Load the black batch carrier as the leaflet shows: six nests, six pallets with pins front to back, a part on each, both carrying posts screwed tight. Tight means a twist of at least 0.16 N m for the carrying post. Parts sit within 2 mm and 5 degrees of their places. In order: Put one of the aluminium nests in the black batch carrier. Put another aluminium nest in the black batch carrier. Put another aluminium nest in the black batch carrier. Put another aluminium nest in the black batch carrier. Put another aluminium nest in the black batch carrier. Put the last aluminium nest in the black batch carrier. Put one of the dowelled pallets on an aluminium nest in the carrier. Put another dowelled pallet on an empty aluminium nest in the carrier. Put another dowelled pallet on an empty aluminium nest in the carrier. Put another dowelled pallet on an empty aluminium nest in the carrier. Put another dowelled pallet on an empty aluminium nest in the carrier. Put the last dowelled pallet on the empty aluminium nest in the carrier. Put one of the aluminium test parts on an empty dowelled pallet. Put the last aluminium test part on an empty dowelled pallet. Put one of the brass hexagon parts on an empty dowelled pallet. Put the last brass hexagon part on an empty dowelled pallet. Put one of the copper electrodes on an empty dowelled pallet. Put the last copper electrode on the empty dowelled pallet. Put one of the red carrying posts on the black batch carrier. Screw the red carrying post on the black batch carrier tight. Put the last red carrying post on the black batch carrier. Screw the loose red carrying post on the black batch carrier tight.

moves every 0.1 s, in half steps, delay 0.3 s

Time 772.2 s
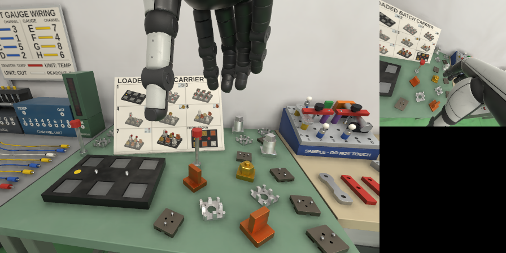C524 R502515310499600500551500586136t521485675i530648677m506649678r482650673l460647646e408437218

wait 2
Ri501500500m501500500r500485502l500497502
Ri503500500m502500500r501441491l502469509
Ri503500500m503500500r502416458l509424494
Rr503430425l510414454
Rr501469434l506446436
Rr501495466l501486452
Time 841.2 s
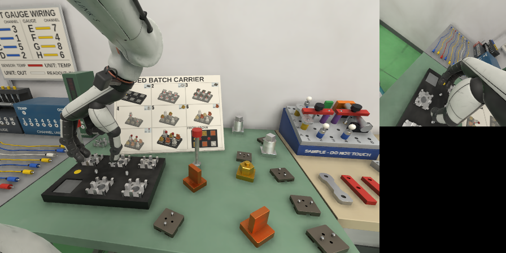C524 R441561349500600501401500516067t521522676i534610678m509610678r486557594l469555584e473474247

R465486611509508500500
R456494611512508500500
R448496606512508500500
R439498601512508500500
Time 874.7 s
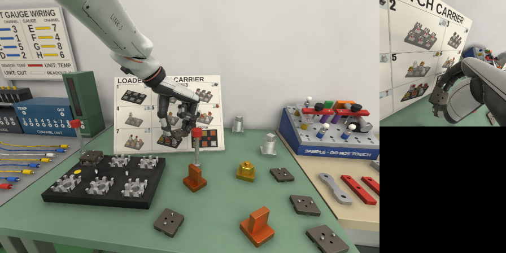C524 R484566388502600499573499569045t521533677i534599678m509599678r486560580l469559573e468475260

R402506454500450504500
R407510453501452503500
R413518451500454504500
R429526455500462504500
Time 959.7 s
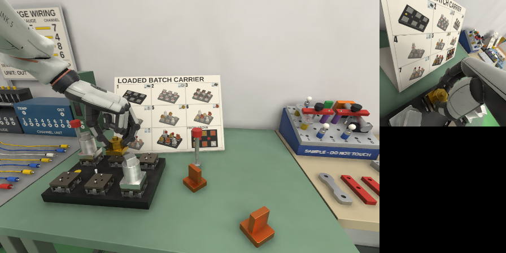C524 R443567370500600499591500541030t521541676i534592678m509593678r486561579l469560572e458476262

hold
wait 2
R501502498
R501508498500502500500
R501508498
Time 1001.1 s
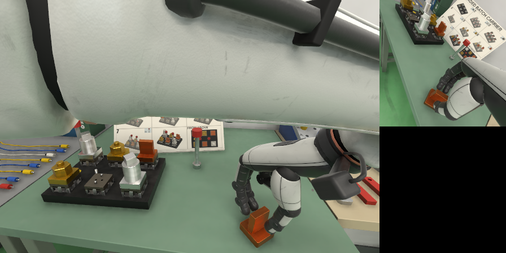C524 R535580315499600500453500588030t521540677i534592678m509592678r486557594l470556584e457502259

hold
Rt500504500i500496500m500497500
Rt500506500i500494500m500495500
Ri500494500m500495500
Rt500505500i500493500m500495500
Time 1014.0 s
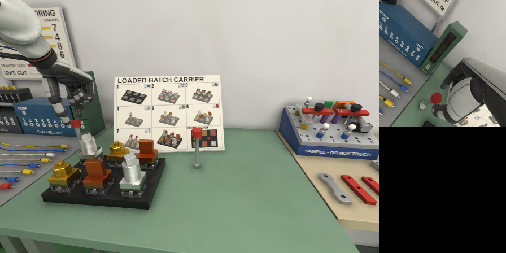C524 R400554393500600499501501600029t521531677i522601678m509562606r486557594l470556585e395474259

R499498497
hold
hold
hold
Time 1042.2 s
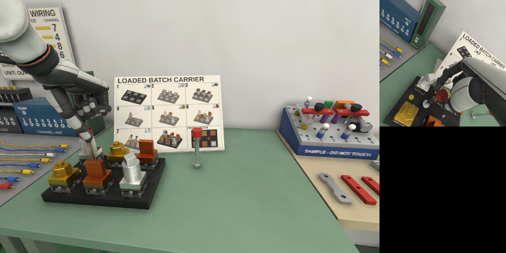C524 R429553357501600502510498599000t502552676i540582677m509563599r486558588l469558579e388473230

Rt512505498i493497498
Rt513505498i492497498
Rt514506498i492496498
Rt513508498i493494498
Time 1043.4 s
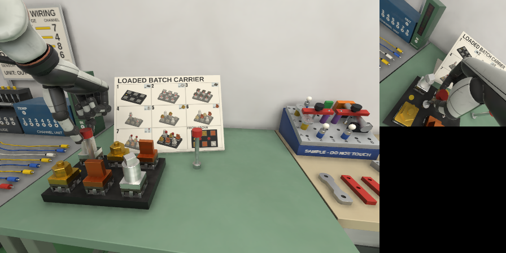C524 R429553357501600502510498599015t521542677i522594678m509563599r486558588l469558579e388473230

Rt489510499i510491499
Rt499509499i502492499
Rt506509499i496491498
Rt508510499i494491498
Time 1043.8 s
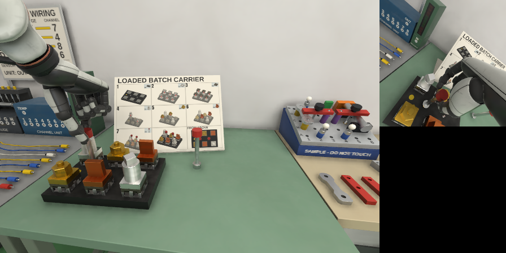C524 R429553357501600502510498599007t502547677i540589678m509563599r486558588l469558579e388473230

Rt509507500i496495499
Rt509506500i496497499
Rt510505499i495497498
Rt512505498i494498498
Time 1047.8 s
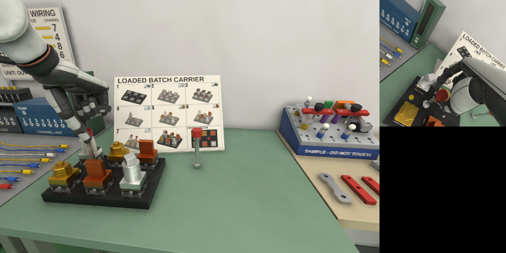C524 R429553357501600502510498599003t500551677i542586677m509563599r486558588l469558579e388473230

Rt510505500i496497499
Rt511504499i495497498
Rt512504498i493497498
Rt513505498i492497498
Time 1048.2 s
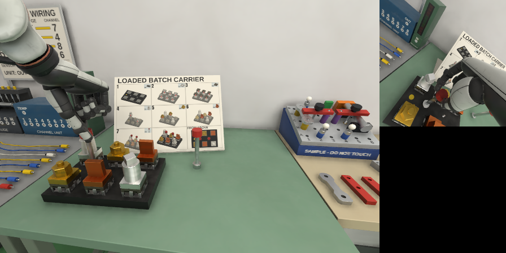C524 R429553357501600502510498599000t502552677i538583677m509563599r486558588l469558579e388473229

Rt513506498i491496498
Rt513508498i493494498
Rt511509497i494493498
Rt509510497i496492498
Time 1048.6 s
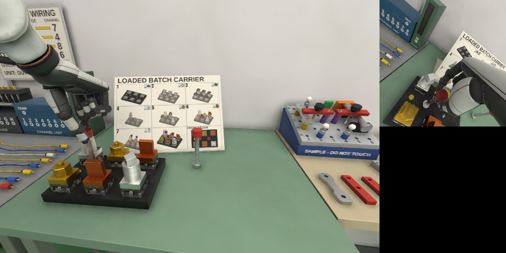C524 R429553357501600502510498599009t511546677i531589678m509563599r486558588l469558579e388473230

Rt504499499i498502499
Rt502496499i500504499
Rt499497500i502504500
Rt492499500i508501500
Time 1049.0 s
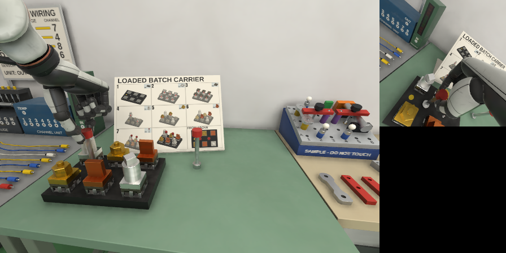C524 R430553357501600502510498599012t520544677i522592678m509563599r486558588l469558579e388473230

Rt484504500i514496500
Rt482509500i517492500
Rt487510500i511491500
Rt497510500i504491500
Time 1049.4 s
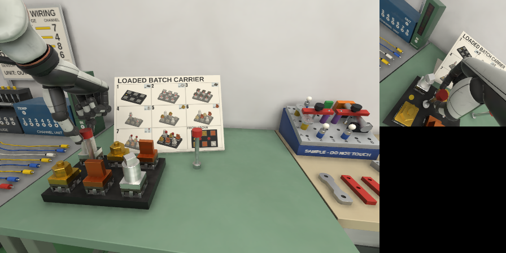C524 R429553357501600502510498599017t519541676i525596678m509563599r486558588l469558579e388473230

Rt505510499i497491498
Rt508510499i494491498
Rt509507500i496495499
Rt509505500i496496499
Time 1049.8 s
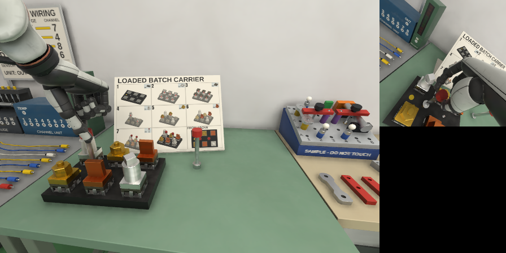C524 R429553357501600502510498599001t501551677i541585678m509563599r486558588l469558579e388473230

Rt510505499i495497498
Rt512505498i494497498
Rt513505498i493497498
Rt513506498i492496498
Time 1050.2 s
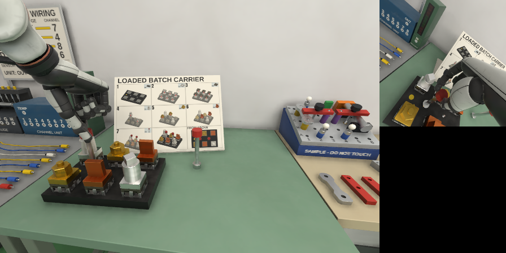C524 R429553357501600502510498599001t503551677i538584678m509563599r486558588l469558579e388473229

Rt513507498i492495498
Rt512508497i493494497
Rt510509497i495492498
Rt504500499i496501499
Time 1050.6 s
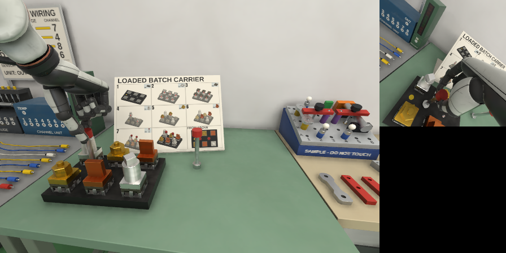C524 R429553357501600502510498599009t511546677i531589678m509563599r486558588l469558579e388473230

Rt502497500i499504500
Rt499496500i500504500
Rt494498500i505502500
Rt487502500i513498500
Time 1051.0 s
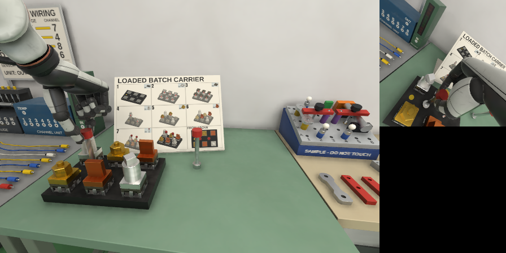C524 R429553357501600502510498599013t521544676i522593678m509563599r486558588l469558579e388473230

Rt482507500i517493500
Rt485510500i515491500
Rt493509499i506491499
Rt502510499i499491499
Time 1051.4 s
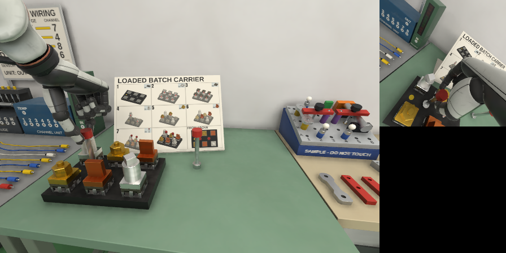C524 R429553357501600502510498599016t515542677i528595678m509563599r486558588l469558579e388473230

Rt507510499i495491498
R500500500t509507500i495494499
hold
Rt510505499i496497498
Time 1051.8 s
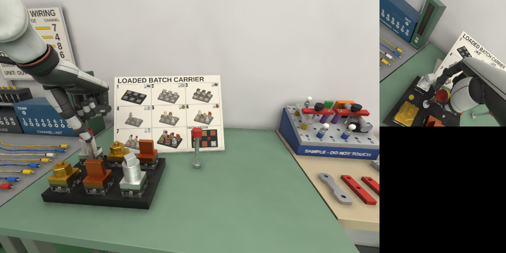C524 R429553357501600502510498599001t501551676i541584677m509563599r486558588l469558579e388473230

Rt511505499i495497498
Rt513505498i493498498
Rt513505498i492497498
Rt514506498i492496498
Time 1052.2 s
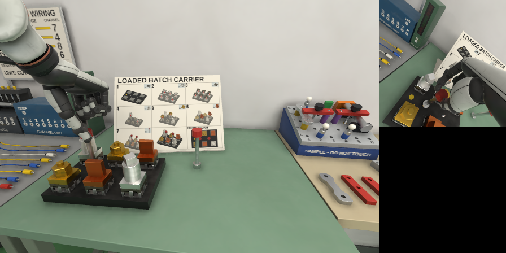C524 R429553357501600502510498599001t503551677i538584678m509563599r486558588l469558579e388473230

Rt513508498i493494498
Rt511509498i494493498
Rt506501500i495501500
Rt503498499i497503500
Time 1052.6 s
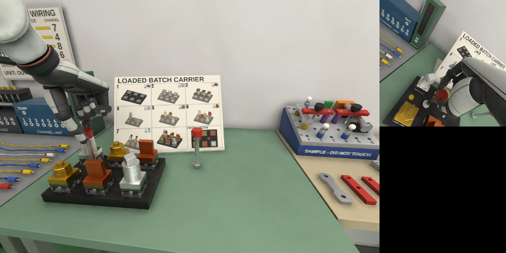C524 R429553357501600502510498599010t513545677i529590678m509563599r486558588l469558579e388473230

Rt501496499i499504500
Rt497497499i503503499
Rt490500500i510500500
Rt484505500i516495500
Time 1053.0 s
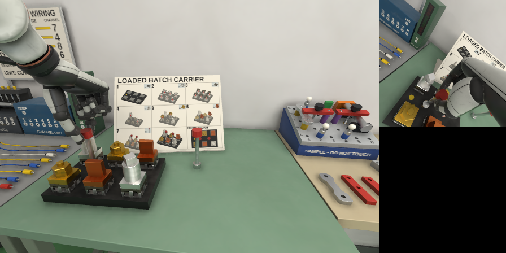C524 R429553357501600502510498599014t521543677i522594678m509563599r486558588l469558579e388473230

Rt483509500i517491500
Rt490510500i510491500
Rt498510500i501491499
Rt505510499i495491498
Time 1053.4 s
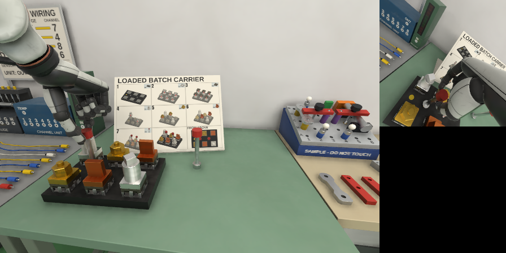C524 R429553357501600502510498599015t511542676i532595678m509563599r486558588l469558579e388473230

Rt508510499i495491498
Rt508507500i496496499
Rt509506500
Rt510505499i495497498
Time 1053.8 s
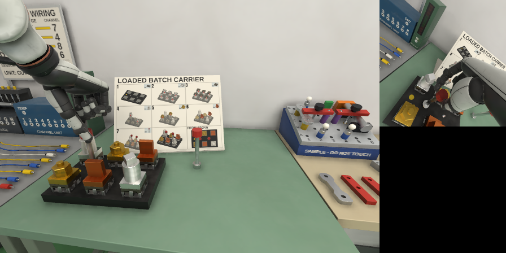C524 R429553357501600502510498599000t502552677i540583677m509563599r486558588l469558579e388473230

Rt512505498i494498498
Rt513505498i492498498
Rt514506498i492497498
Rt514507498i492495498
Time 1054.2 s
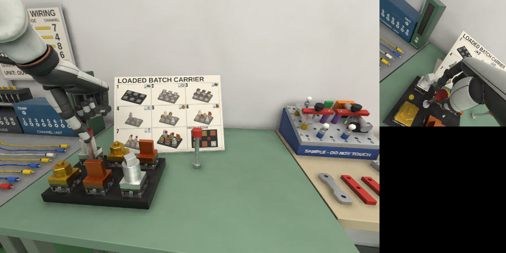C524 R429553357501600502510498599003t505550677i536585678m509563599r486558588l469558579e388473230

Rt512509497i493493498
Rt510509497
Rt504499499i497501500
Rt502496500i500504500
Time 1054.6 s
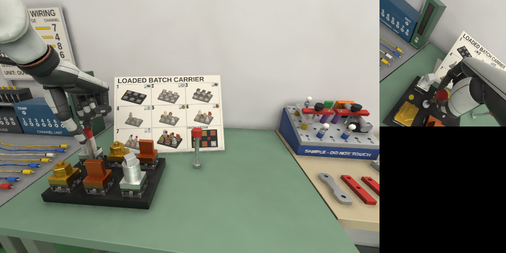C524 R430553357501600502510498599011t516545677i526591678m509563599r486558588l469558579e388473230

Rt499497500i501504500
Rt493499500i507502500
Rt486503500i514497500
Rt482508500i517492500
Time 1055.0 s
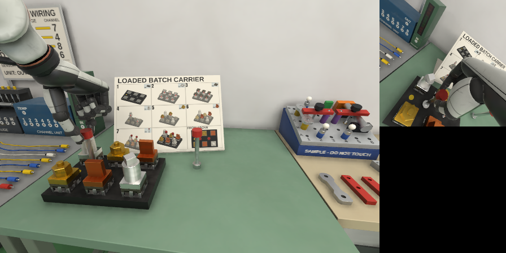C524 R429553357501600502510498599015t521542676i522595678m509563599r486558588l469558579e388473230

Rt487510500i513490500
Rt495510499i505491499
Rt503510499i497491498
Rt507510499i494491498
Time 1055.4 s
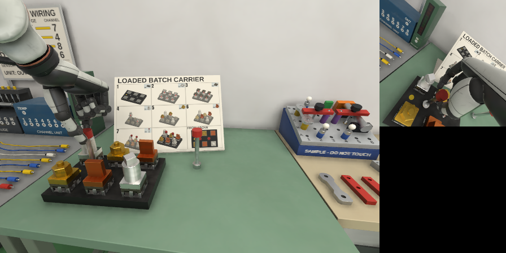C524 R429553357501600502510498599010t504546677i539591678m509563599r486558588l469558579e388473230

Rt508507500i495495499
Rt509506500
Rt510505499i496497498
Rt511505498i495497498
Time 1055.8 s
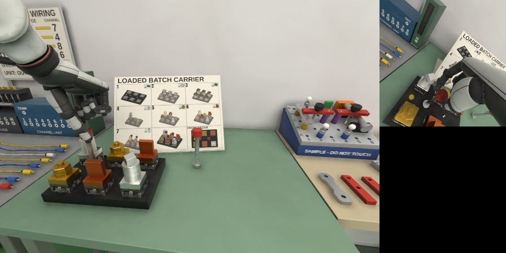C524 R429553357501600502510498599000t502552676i539582677m509563599r486558588l469558579e388473230

Rt512505498i493498498
Rt513506498i492497498
Rt513507498i491496498
Rt512508498i492494498
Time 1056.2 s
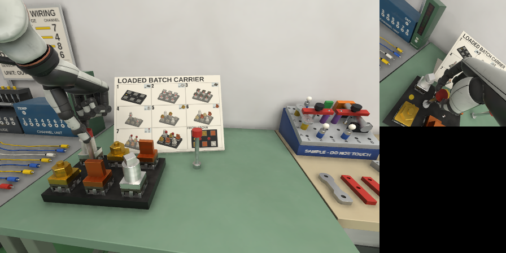C524 R429553357501600502510498599005t507548677i535586678m509563599r486558588l469558579e388473230

Rt510509497
Rt505500499i497501499
Rt503498499i499503499
Rt501497500i499504500
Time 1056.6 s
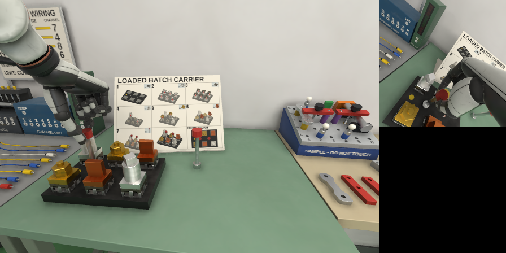C524 R429553357501600502510498599011t516545677i525591678m509563599r486558588l469558579e388473230

Rt497498500i504503500
Rt488501500i511499500
Rt483506500i517494500
Rt483509500i515491500
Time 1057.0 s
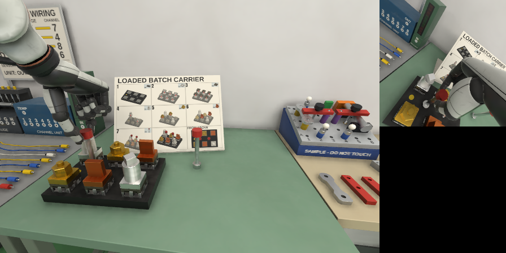C524 R429553357501600502510498599015t521542676i522595677m509563599r486558588l469558579e388473230

Rt491510500i508491500
Rt500510499i500491499
Rt507510499i496491498
Rt508510499i495492498
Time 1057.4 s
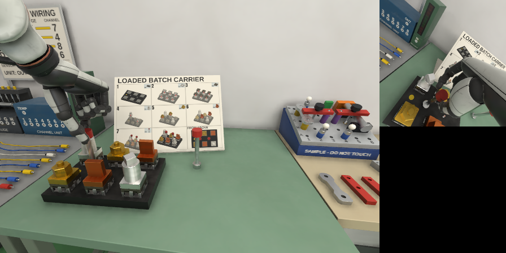C524 R429553357501600502510498599007t502548677i541589678m509563599r486558588l469558579e388473230

Rt509506500i496496499
Rt510505500i496497499
Rt511504499i495497498
Rt512505498i493497498
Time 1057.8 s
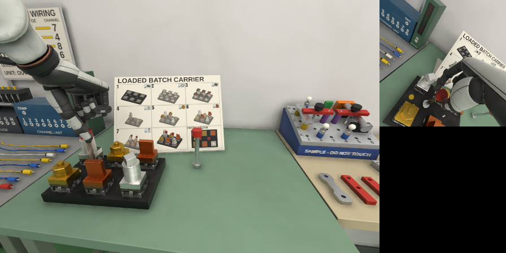C524 R430553357501600502510498599000t502552676i539583677m509563599r486558588l469558579e388473230

Rt513505498i492497498
Rt514506498i492496498
Rt513508498i492494498
Rt512509498i494493498
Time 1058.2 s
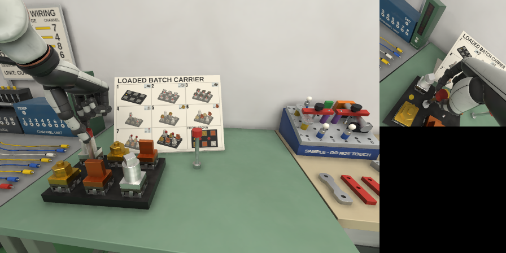C524 R429553357501600502510498599005t506548677i535587678m509563599r486558588l469558579e388473230

Rt509510497i496492498
Rt503499499i498502499
Rt501496499i499505499
Rt498496500i502504500
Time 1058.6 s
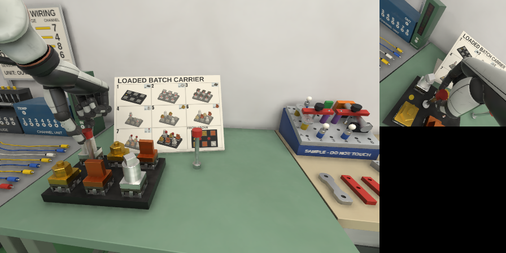C524 R429553357501600502510498599012t518544677i524592678m509563599r486558588l469558579e388473230

Rt491499500i508501500
Rt484504500i515496500
Rt482509500i517491500
Rt488510500i511491500
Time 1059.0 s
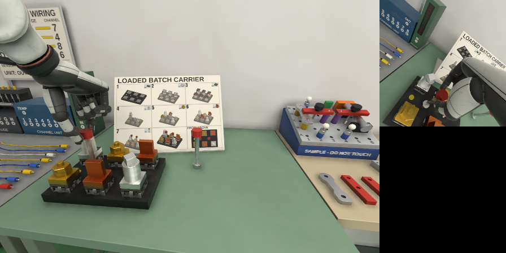C524 R429553357501600502510498599017t520541676i523596678m509563599r486558588l469558579e388473230

Rt497510499i503491499
Rt505510499i497491498
Rt508510499i495491498
Rt509507500i496495499
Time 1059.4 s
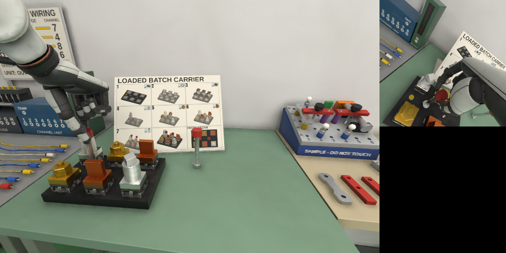C524 R429553357501600502510498599006t501548677i541588678m509563599r486558588l469558579e388473230

Rt509506499i496497499
R500500500t510505499i495497499
Rt511505498i494498498
Rt513505498i493498498
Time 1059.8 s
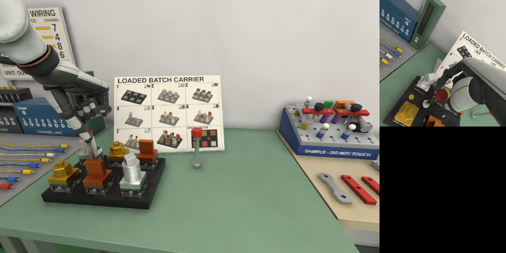C524 R429553357501600502510498599000t503551677i538583677m509563599r486558588l469558579e388473230

Rt514506498i492497498
Rt513507498i492495498
Rt512508498i493494498
Rt510509497i495492498
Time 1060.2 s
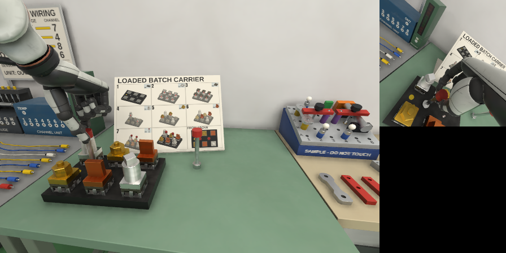C524 R429553357501600502510498599008t509547676i532589677m509563599r486558588l469558579e388473230

Rt505500500i497501500
Rt502497500i499504500
Rt500496500i500504500
Rt494498500i505502500
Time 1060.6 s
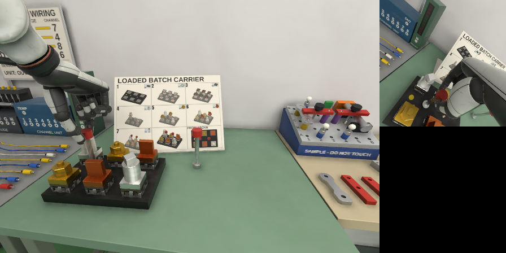C524 R429553357501600502510498599012t519544677i523592678m509563599r486558588l469558579e388473230

Rt487502500i512498500
Rt482507500i517493500
Rt485510499i515491499
Rt493510499i507491499
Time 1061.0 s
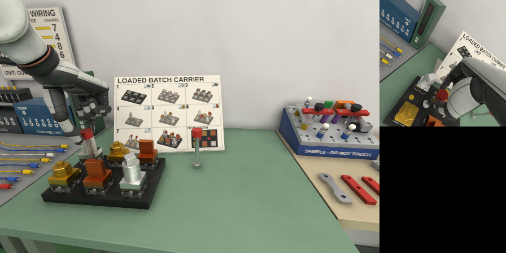C524 R429553357501600502510498599017t520541677i523596678m509563599r486558588l469558579e388473230

Rt502510499i499491499
Rt507510500i494491499
Rt509507500
Ri496496499
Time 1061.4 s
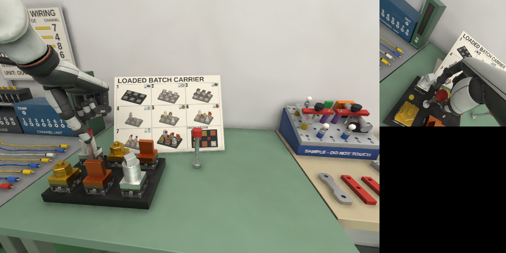C524 R429553357501600502510498599004t501550676i542587677m509563599r486558588l469558579e388473230

Rt510505499i496497498
Rt511505499i495497498
Rt512505498i493497498
Rt513505498i492497498
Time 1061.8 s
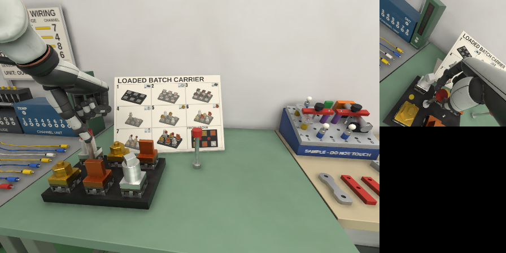C524 R429553357501600502510498599000t503552677i538583678m509563599r486558588l469558579e388473230

Rt514506498i492496498
Rt513508498i493494498
Rt511509498i494493498
Rt506500499i496500499
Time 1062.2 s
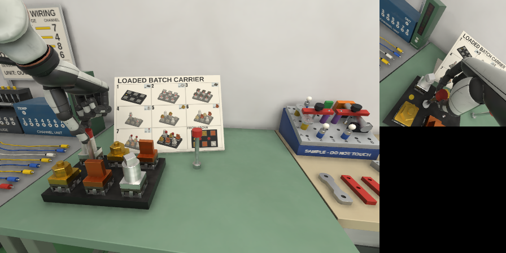C524 R429553357501600502510498599008t509547677i531589678m509563599r486558588l469558579e388473230

Rt504498499i498503499
Rt502496499i500504499
Rt498497500i503503500
Rt490500500i510500500
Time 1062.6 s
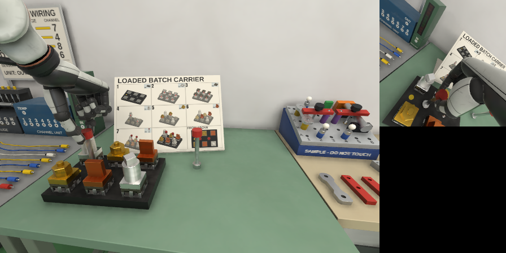C524 R430553357501600502510498599012t520544677i522593678m509563599r486558588l469558579e388473230

Rt483505500i515495500
Rt482510500i516491500
Rt489510500i509491500
Rt499510500i502491500
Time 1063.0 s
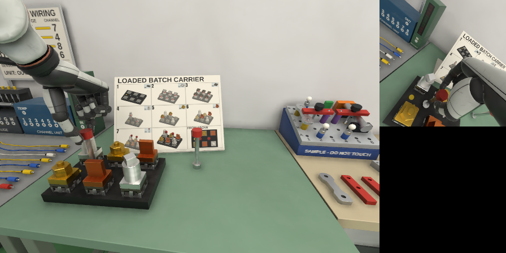C524 R429553357501600502510498599017t515541676i529596677m509563599r486558588l469558579e388473230

Rt506510499i496491498
Rt508510499i495491498
Rt508506500i496495499
Rt508505500i496496499
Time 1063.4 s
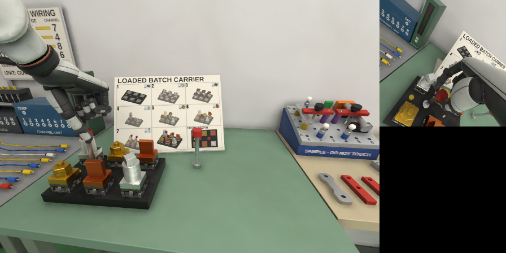C524 R429553357501600502510498599002t501551677i541586678m509563599r486558588l469558579e388473230

Rt510505499i496496498
Rt510505499i495497498
Rt511505498i495497498
Rt511506498i494496498
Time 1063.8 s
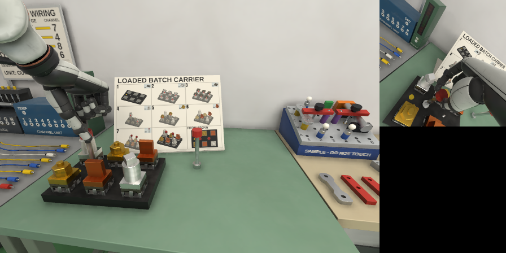C524 R429553357501600502510498599001t503551677i538584678m509563599r486558588l469558579e388473230

Rt511506498i494495498
Rt510507498i495495498
Ri496494498
Rt502500500i499502500
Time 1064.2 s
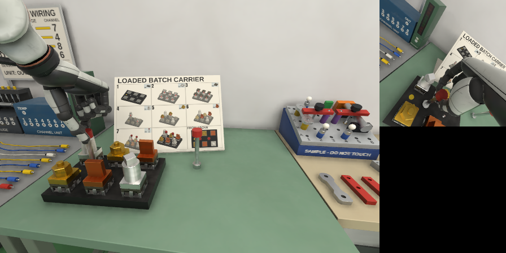C524 R430553357501600502510498599007t509547677i533588678m509563599r486558588l469558579e388473230

Rt500497500i501505500
Rt498497500i502504500
Rt495500499i505501499
Rt491504500i509496500
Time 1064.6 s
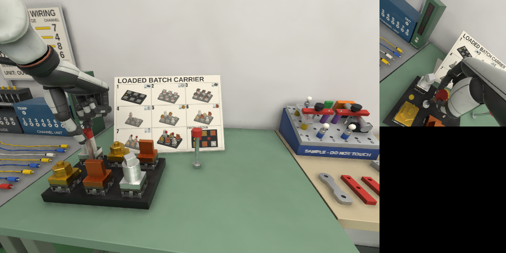C524 R429553357501600502510498599011t514545677i528591678m509563599r486558588l469558579e388473230

Rt489507500i511493500
Rt491508500i508493500
Rt497508499i502493499
Rt504509499i497492498
